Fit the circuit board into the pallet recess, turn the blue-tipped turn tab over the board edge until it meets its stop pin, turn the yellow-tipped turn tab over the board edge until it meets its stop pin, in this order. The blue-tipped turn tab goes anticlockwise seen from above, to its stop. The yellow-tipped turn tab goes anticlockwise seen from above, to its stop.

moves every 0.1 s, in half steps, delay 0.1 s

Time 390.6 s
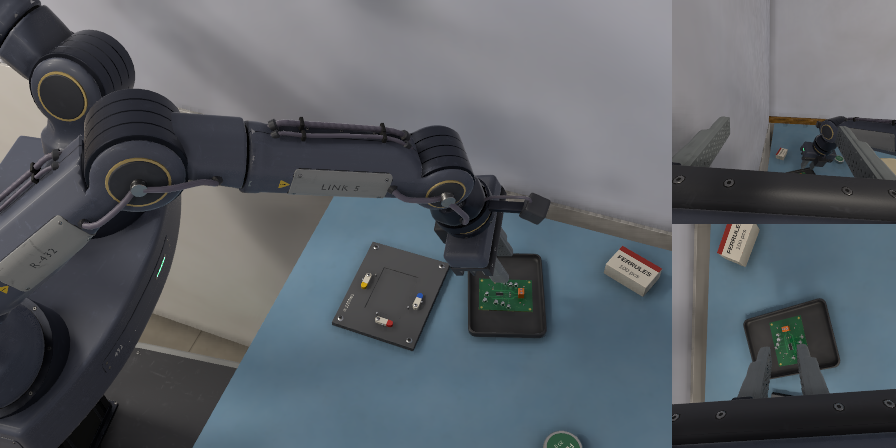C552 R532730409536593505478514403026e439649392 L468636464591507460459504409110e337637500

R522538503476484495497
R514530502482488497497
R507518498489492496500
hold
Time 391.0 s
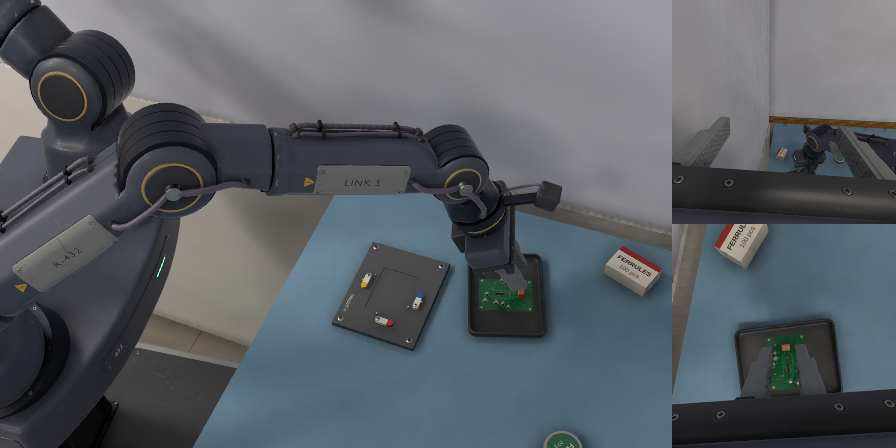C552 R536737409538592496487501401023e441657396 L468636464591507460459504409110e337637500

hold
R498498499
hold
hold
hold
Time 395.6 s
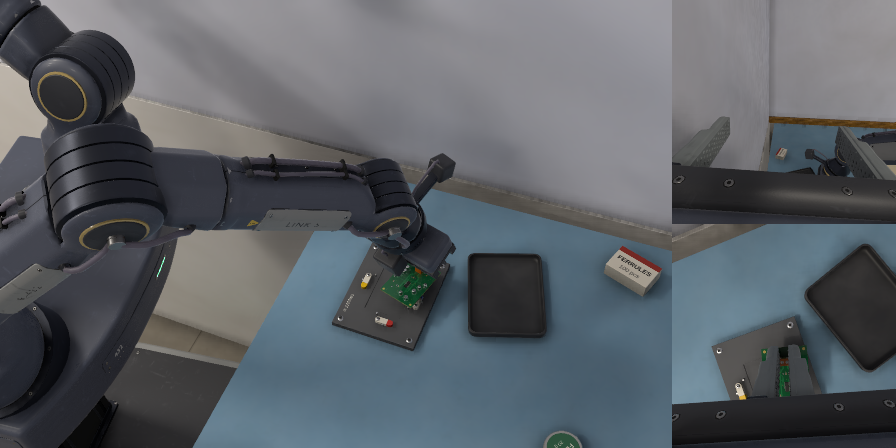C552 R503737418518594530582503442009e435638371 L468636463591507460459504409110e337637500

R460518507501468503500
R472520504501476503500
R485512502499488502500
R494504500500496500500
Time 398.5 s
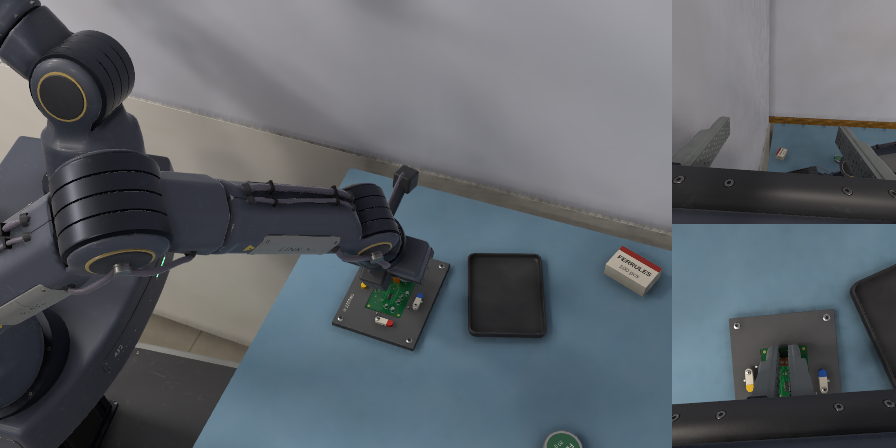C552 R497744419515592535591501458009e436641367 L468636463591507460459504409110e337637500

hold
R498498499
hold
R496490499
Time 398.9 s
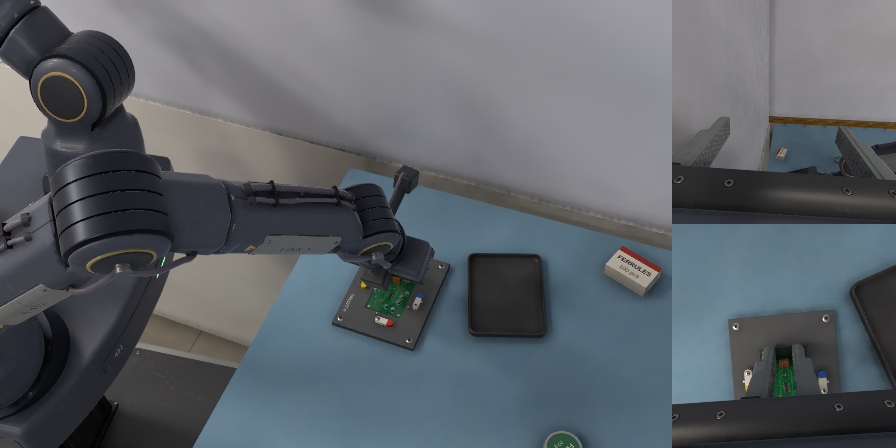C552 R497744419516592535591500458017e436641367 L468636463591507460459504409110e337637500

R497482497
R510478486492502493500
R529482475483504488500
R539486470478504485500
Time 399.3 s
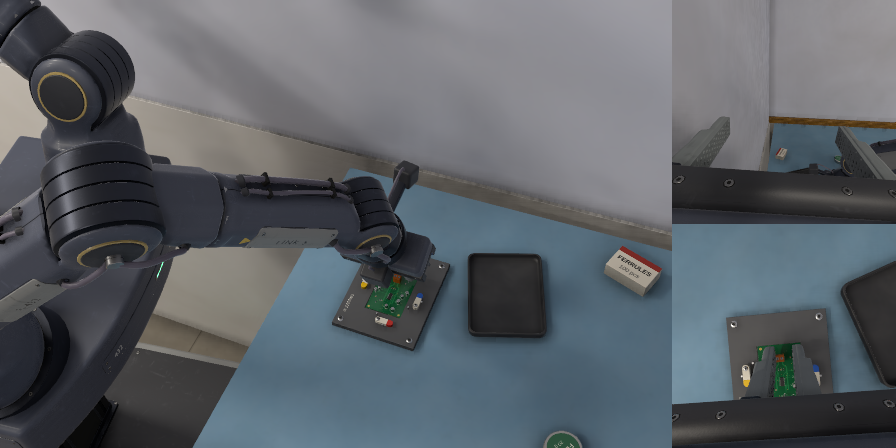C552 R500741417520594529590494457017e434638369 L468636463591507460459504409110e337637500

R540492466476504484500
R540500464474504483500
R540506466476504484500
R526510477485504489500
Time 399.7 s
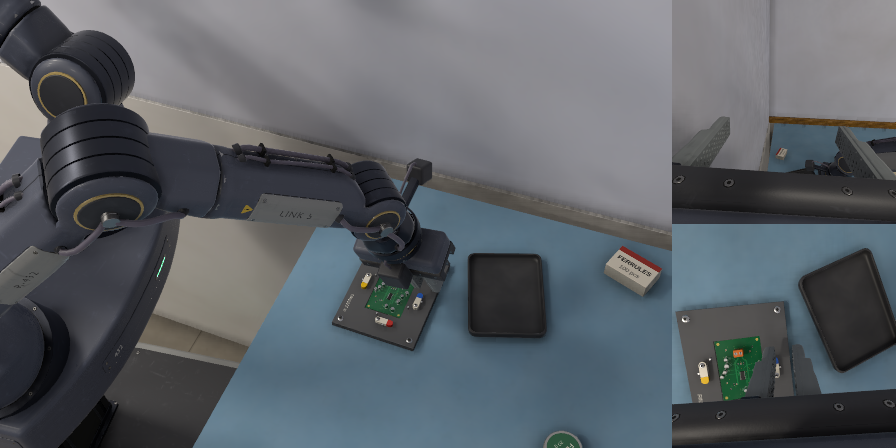C552 R509741410530595512587477457017e433637379 L468636463591507460459504409110e337637500

R510514488494502494500
R499514497
R496508501
R491502501
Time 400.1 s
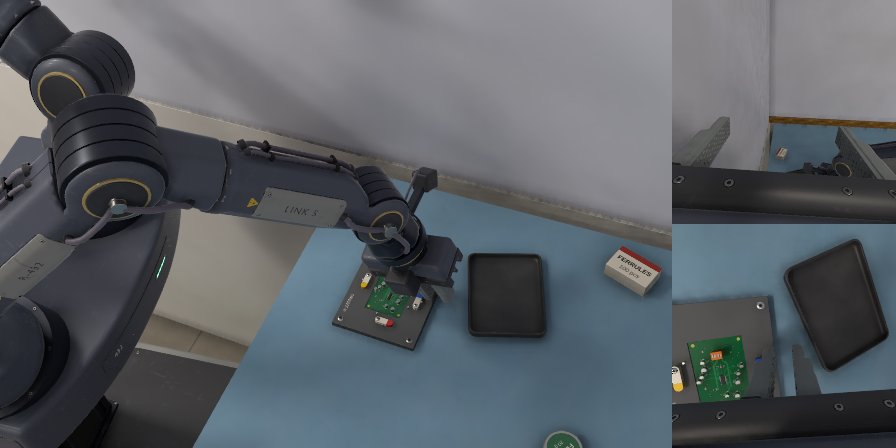C552 R510743409533594509586474457017e434639381 L468636463591507460459504409110e337637500

R486500504
R484498505
R482498505
R483498501
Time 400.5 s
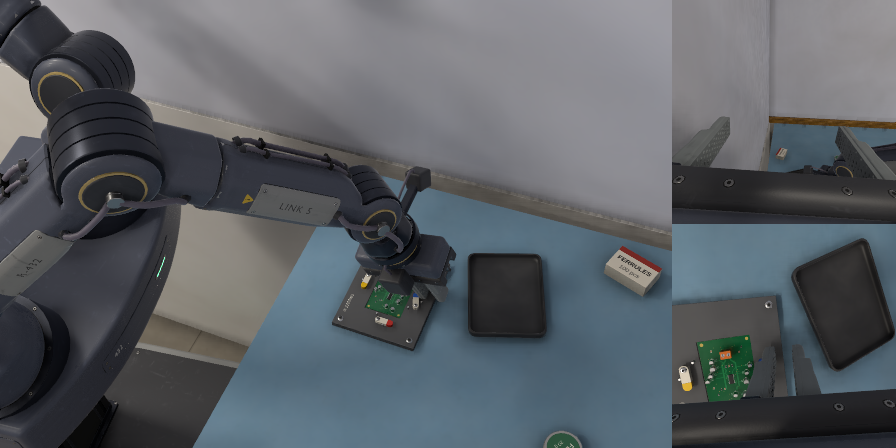C552 R507743410533594509586474457017e433637382 L468636463591507460459504409110e337637500

R484500499
R487500494
R488500490
R491500489
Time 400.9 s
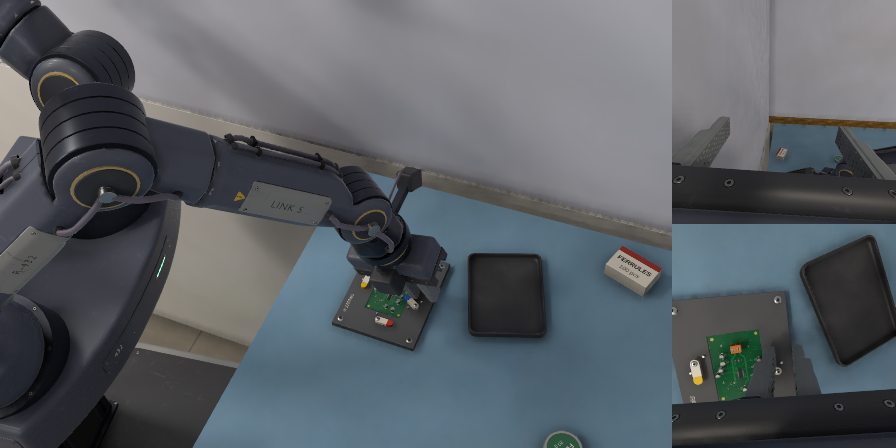C552 R505744409533594509586474457017e432636382 L468636464591507460459504409110e337637500

R493498487
R497498491
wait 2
R501496498
R504492501
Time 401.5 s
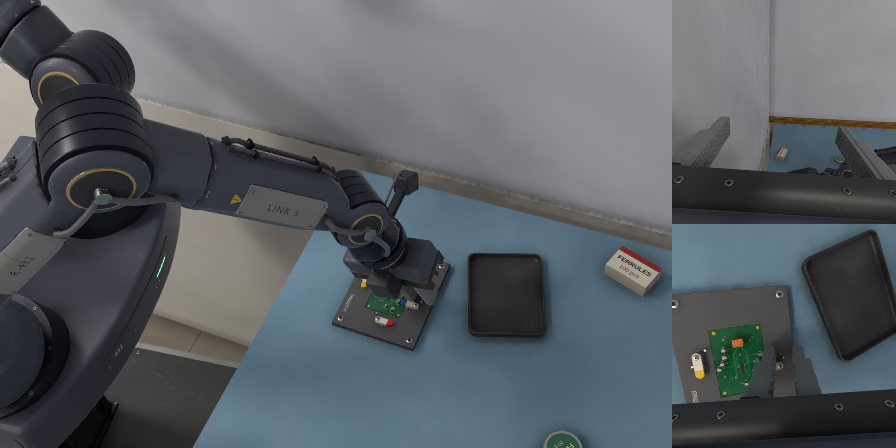C552 R504744409533594509586474457017e432635381 L468636464591507460459504409110e337637500

R505484504
R498480506497500501500
R467484513496500511500
R431490519493500523500
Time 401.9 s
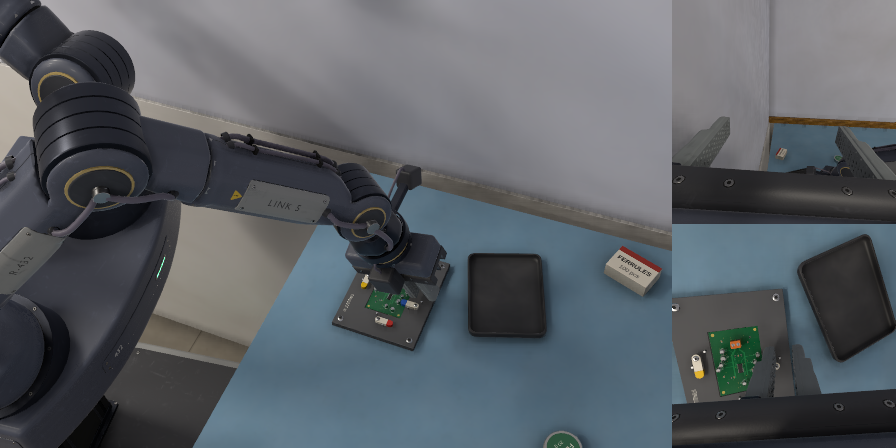C552 R505741409532594508587474457017e430634382 L468636463591507460459504409110e337637500

R411498523492500531500
R409502524492500533500
R409510524492500531500
R416514522491500529500
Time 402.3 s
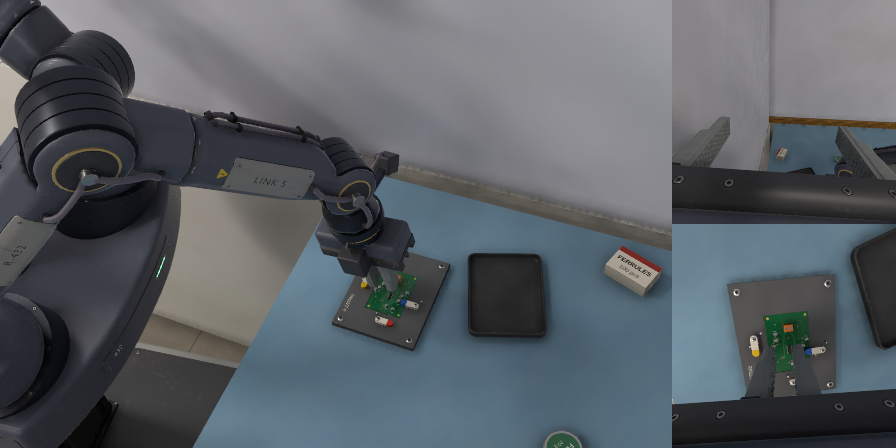C552 R487741414511599503590491458017e428632385 L468636464591507460459504409110e337637500

R446518513494500519500
R480518502
R499514497
R503508499
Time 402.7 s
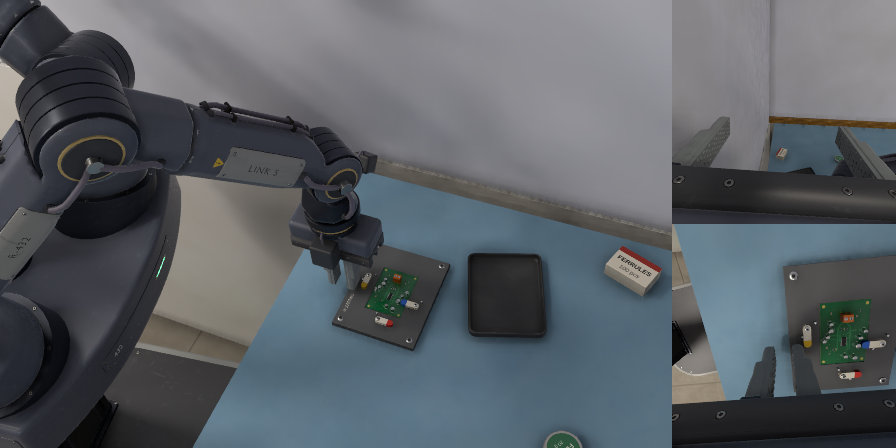C552 R478744417500600500591500458017e429633387 L468636464591507460459504409110e337637500

R506502495
R511500493
R513500491
R514500494
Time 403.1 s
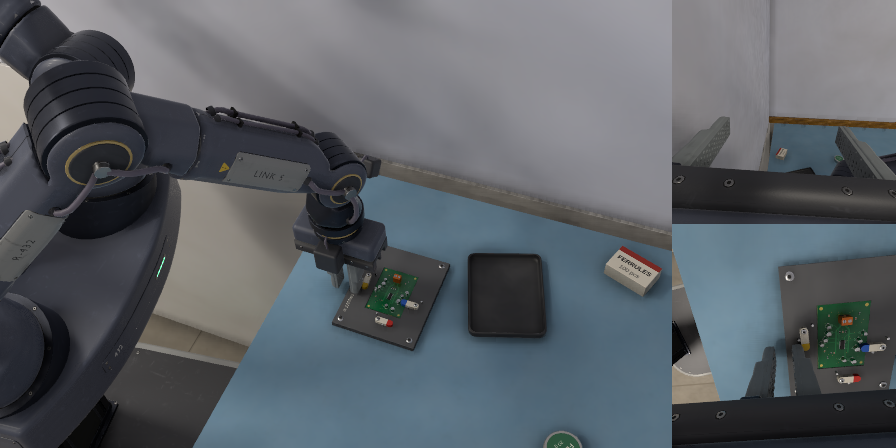C552 R480745416500600500591500458017e430634387 L468636464591507460459504409110e337637500

R513500498
R513498500
R509498505
R508498509
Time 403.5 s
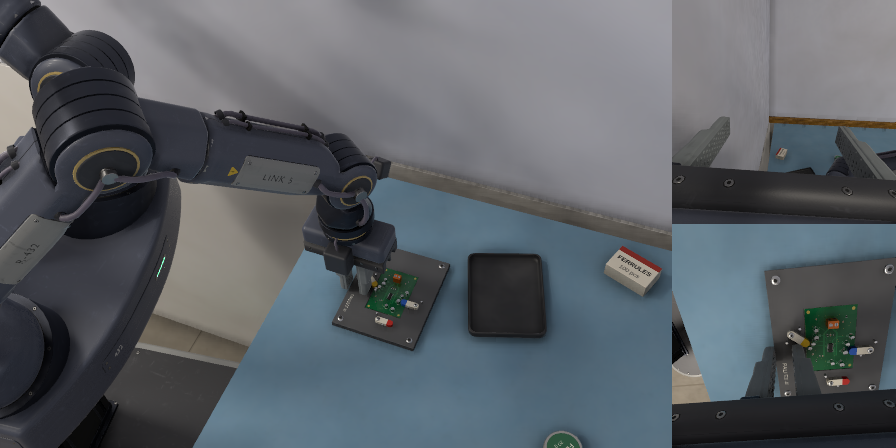C552 R483745416500600500591500458017e431636387 L468636464591507460459504409110e337637500

R505500510
R501498509
R498498506
hold
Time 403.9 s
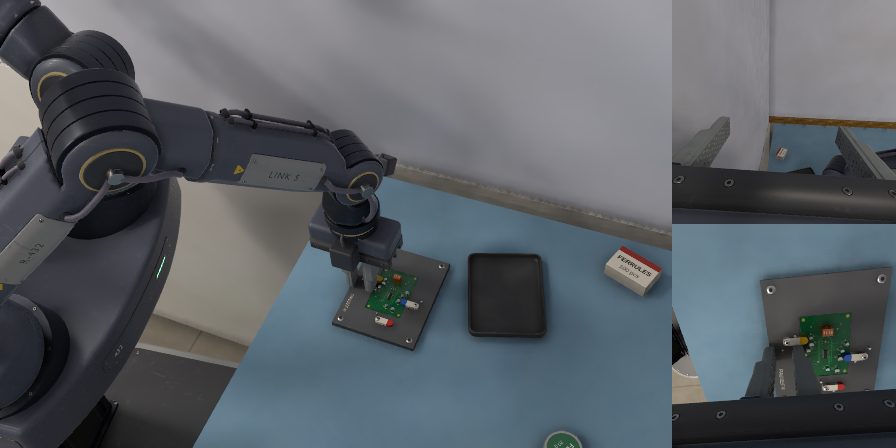C552 R484745417500600499591500458017e431637388 L468636463591507460459504409110e337637500

hold
R496496501
R495492496
R493486496
R492478493
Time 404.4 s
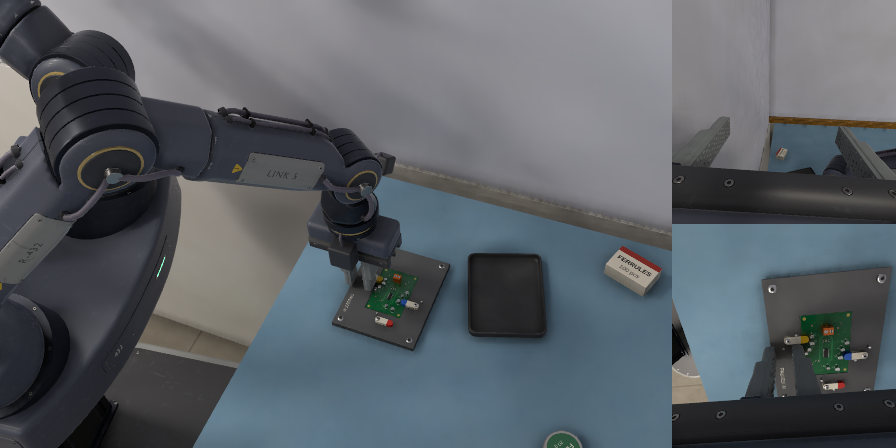C552 R483744417500600500591500458017e431635387 L468636464591507460459504409110e337637500

R493462496504500493500
R495446496507500485540
R491430495508500480540
R483424493509500478540e434438477 L496498499
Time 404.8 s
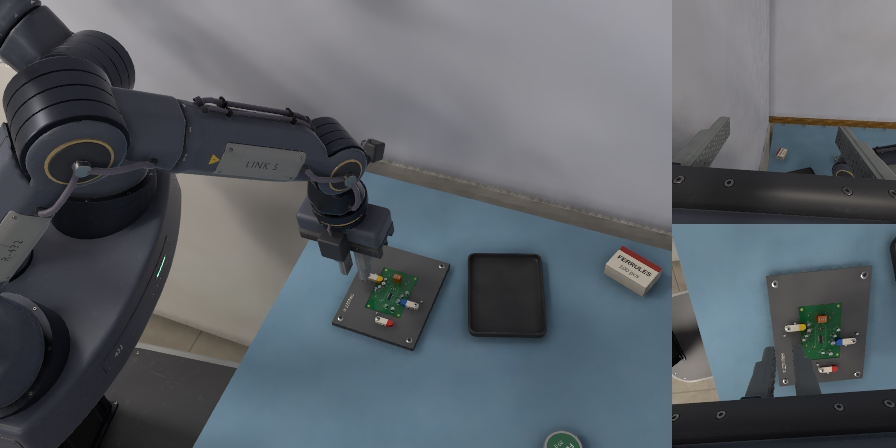C552 R482734416509600503590493458017e423627383 L468636463591507460459504409110e337637500

R474420490510500476540
R466426487509500478540
R467438486508500480540
R473456487507500485500
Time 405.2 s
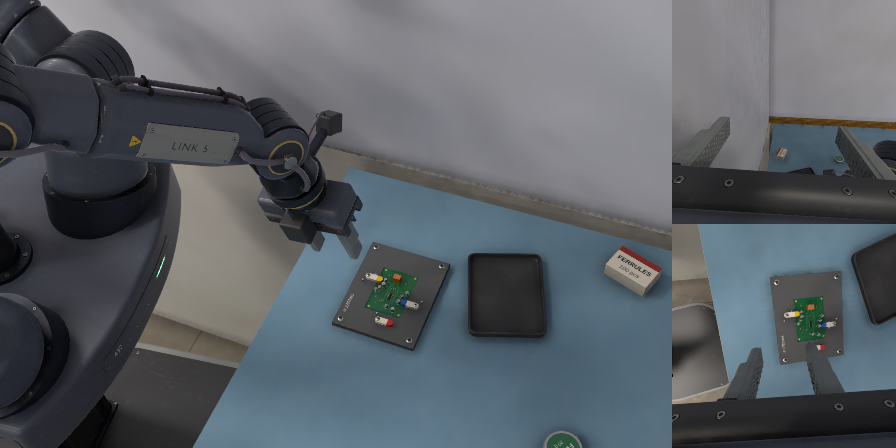C552 R476719414525596510588481457058e408615377 L467636464591507460459504409110e337637500

R483474493502500492500
hold
R498500499500500500500
hold
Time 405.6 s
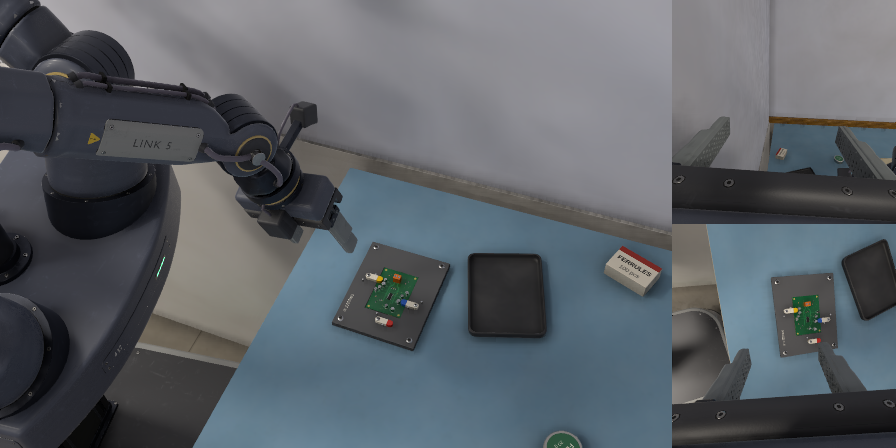C552 R474716413529595511588479457070e403613375 L467636464591507460459504409110e337637500

hold
hold
hold
hold
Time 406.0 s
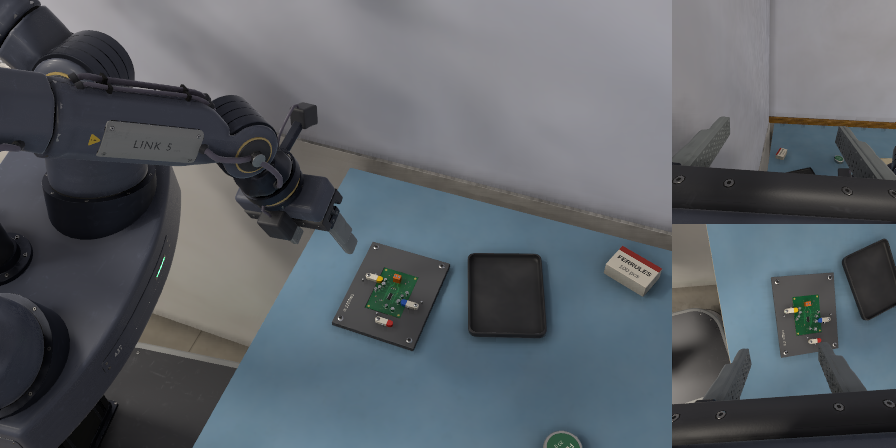C552 R474716413529595511588479457070e404613375 L467636464591507460459504409110e337637500

hold
hold
hold
hold
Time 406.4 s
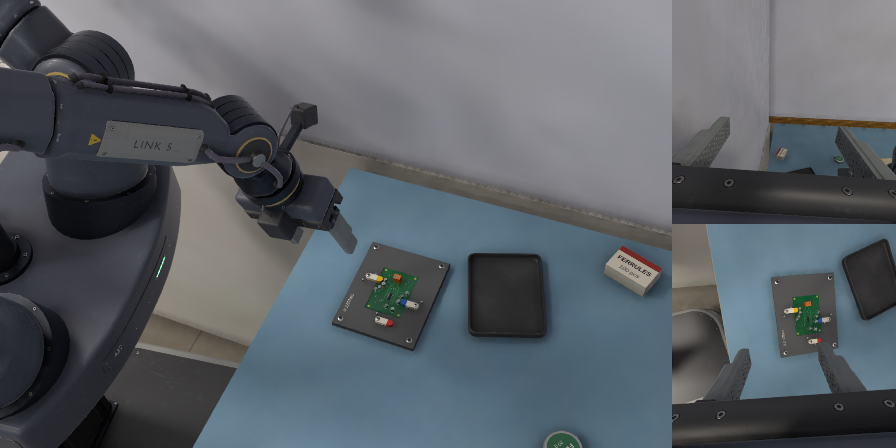C552 R474716413529595511588479457070e404613375 L467636464591507460459504409110e337637500

hold
hold
hold
hold
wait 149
done
